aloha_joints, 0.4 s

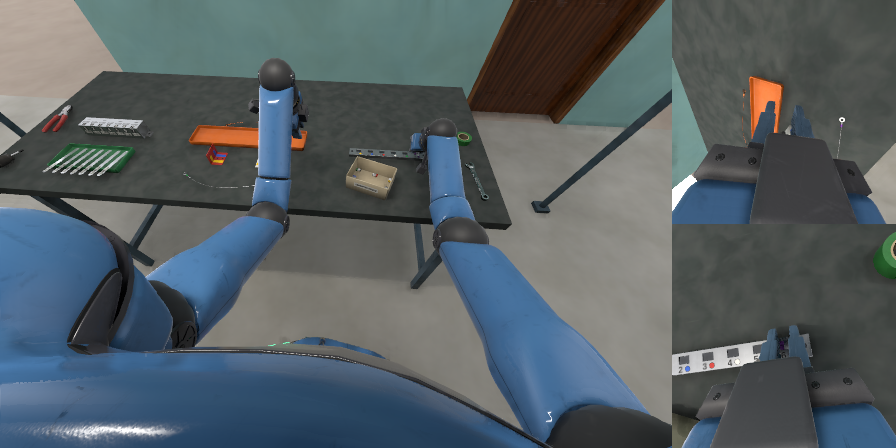R joints -9 54 46 0 -60 -1, 848 -98 30, 63 10 -77, 16 -99 0, 17. L joints 7 45 91 0 -110 -91, 704 291 142, 43 6 -90, -90 -8 -44, 26. Torso joints 523. Camera 98 17 616, 53 13 -84, 24 -97 0
[0.118, 0.793, 1.584, -0.005, -1.925, -1.596, 0.28, -0.151, 0.941, 0.803, 0.006, -1.047, -0.015, 0.18, 0.523]

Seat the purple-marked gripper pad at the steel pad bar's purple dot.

[0.118, 0.794, 1.582, -0.006, -1.924, -1.596, 0.28, -0.150, 1.064, 0.592, 0.010, -1.060, -0.016, 0.12, 0.523]
